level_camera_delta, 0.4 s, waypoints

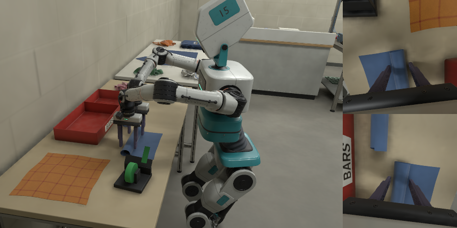R -152 742 1366, 0 100 0, 99 0 -16, 62. L -174 742 1227, 0 100 0, -99 0 17, 62. Base. Camera 770, 2 42 91, 100 -5 0

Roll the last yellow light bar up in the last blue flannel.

R500500500500500501497 L500500500500500501497
